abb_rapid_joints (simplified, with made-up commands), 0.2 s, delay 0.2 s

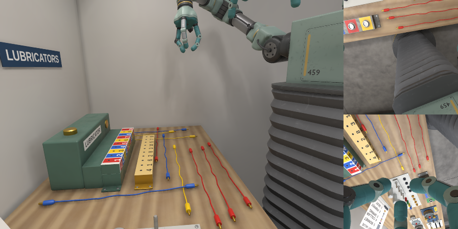R joints -5 124 21 105 -70 96 65, 379 -355 458, 11 29 -95, -34 91 24, 28, tips 0 -22 147, 19 11 146, -19 11 146. L joints 129 9 -85 85 -97 129 -53, 383 -23 518, 0 0 -100, 0 -100 0, 142, tips 0 82 147, 71 -41 147, -71 -41 147. Torso joints 477. Base. Camera 761 344 384, -39 -89 -23, -91 41 -3
T_ROB_R: MoveAbsJ [-5.0,124.2,20.6,105.5,-70.0,96.3,65.4], v10, fine, tool0;
T_ROB_R: g_MoveTo 27.5;
T_ROB_R: Set_thumb [0.0,-22.3,146.8];
T_ROB_R: Set_index [18.7,10.7,146.4];
T_ROB_R: Set_middle [-18.7,10.7,146.4];
T_ROB_L: MoveAbsJ [129.4,8.6,-84.7,85.0,-97.4,128.7,-53.4], v10, fine, tool0;
T_ROB_L: g_MoveTo 142.1;
T_ROB_L: Set_thumb [0.0,82.0,146.6];
T_ROB_L: Set_index [71.1,-41.0,146.5];
T_ROB_L: Set_middle [-71.1,-41.1,146.5];
Set_torso [477.3];
Set_base [0.0,0.0,0.0];

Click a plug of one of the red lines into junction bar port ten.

T_ROB_R: MoveAbsJ [6.2,112.6,10.6,108.2,-55.4,81.5,42.8], v300, fine, tool0;
T_ROB_R: g_MoveTo 27.9;
T_ROB_R: Set_thumb [0.0,-22.2,146.8];
T_ROB_R: Set_index [19.0,10.8,146.5];
T_ROB_R: Set_middle [-19.0,10.8,146.5];
T_ROB_L: MoveAbsJ [129.4,8.6,-84.8,85.0,-97.4,128.7,-53.5], v10, fine, tool0;
